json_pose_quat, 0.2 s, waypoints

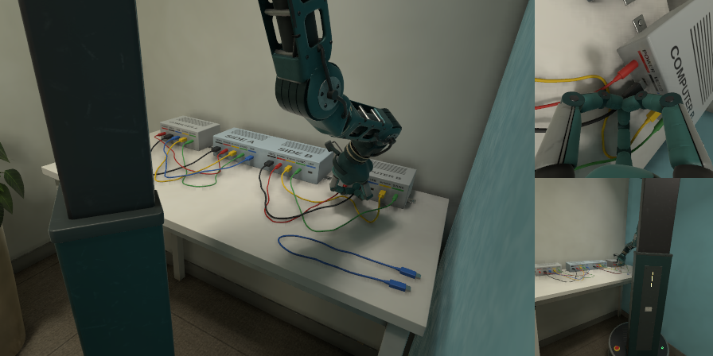R 474 195 35, 45 28 -85, 84 -46 29, 1, tips 0 -10 137, 5 3 134, -9 5 137. Base. Camera -100 -453 454, 39 82 -43, 91 -40 5
{"arm": {"position": [0.474, 0.195, 0.035], "rotation": [0.005, 0.811, 0.518, 0.274], "gripper": 0.001, "thumb": [0.000, -0.010, 0.137], "index": [0.005, 0.003, 0.134], "middle": [-0.009, 0.005, 0.137]}, "base": [0.000, 0.000, 0.000]}

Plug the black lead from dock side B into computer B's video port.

{"arm": {"position": [0.481, 0.200, 0.035], "rotation": [0.004, 0.808, 0.521, 0.274], "gripper": 0.000, "thumb": [0.000, -0.002, 0.131], "index": [-0.001, -0.001, 0.129], "middle": [0.002, -0.001, 0.128]}, "base": [-0.001, 0.000, 0.000]}
